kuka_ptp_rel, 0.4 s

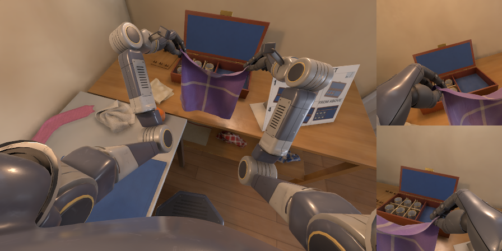R joints -7 37 11 105 11 -82 20, 599 -139 1122, 37 46 -81, 93 -23 30, 0, tips 15 43 125, 27 48 125, 7 50 126, -10 43 56, -22 42 51. L joints -14 50 28 89 17 -86 -8, 636 123 1122, 24 -49 -84, -95 8 -32, 0, tips 15 -55 119, 26 -56 126, 4 -46 121, -10 -43 56, -22 -41 51. Torso joints 632. Base. Head 9 59. Camera 102 11 1478, 51 8 -86, 16 -99 0

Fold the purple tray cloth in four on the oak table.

R: PTP_REL {A1 1.12, A2 -0.16, A3 -0.43, A4 1.27, A5 2.05, A6 -3.73, A7 -3.32}
R: GRIP(0.2)
L: PTP_REL {A1 0.22, A2 0.09, A3 1.24, A4 0.78, A5 0.28, A6 -3.85, A7 -2.26}
SET_torso({t1 -0.9})
